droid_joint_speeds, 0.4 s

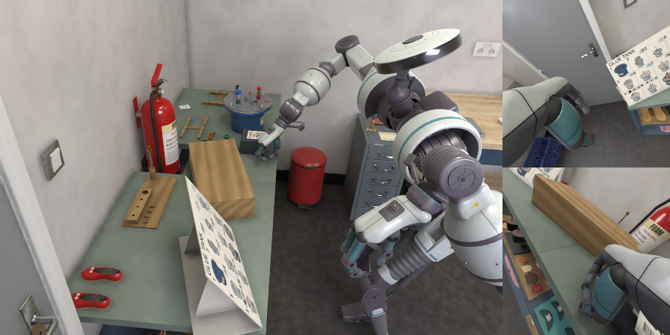R joints 52 95 -51 134 45 -33 43, 513 -364 20, 4 2 -100, 93 37 4, 3, tips 24 39 133, 27 73 136, 9 54 83. L joints 6 68 73 127 79 -108 26, 417 593 383, 0 0 -100, -97 -26 0, 40, tips 21 -27 153, 30 -88 155, 6 -88 154. Torso joints 401. Base. Camera 721 1152 1006, -8 -83 -56, -100 7 3

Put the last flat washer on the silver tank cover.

[0.18, 0.08, 0.33, -0.01, 0.46, -0.38, 0.10, 1.00, 0.000, 0.000, 0.000, 0.000, 0.000, 0.000, 0.000, 0.003, -0.003, 0.00, 0.01, -0.01, 0.00, 0.00, 0.00, 0.01, 0.66, 0.000, 0.000, 0.000, 0.000, 0.000, 0.000, 0.000, 0.000, 0.000, 0.000, 0.000, 0.000, 0.000]
